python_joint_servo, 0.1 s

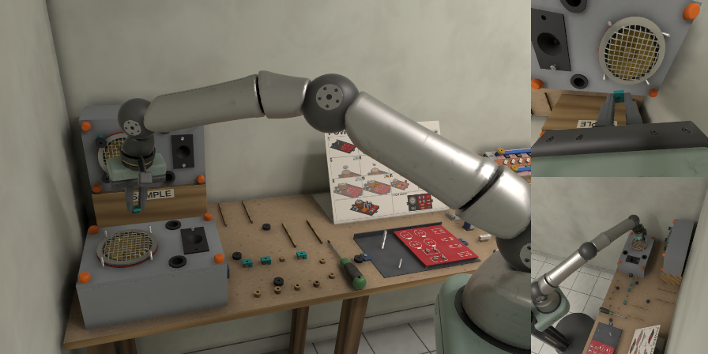R joints 14 63 33 49 -40 63 -123, 793 -44 209, 24 -12 -96, 67 74 7, 15. Torso joints 567. Base. Camera 295 597 670, 26 -85 -45, -95 -31 4
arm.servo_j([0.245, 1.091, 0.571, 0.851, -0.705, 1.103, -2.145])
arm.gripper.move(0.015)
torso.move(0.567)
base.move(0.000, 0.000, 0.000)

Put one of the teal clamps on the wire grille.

arm.servo_j([0.210, 1.150, 0.593, 0.748, -0.732, 1.090, -2.298])
arm.gripper.move(0.000)
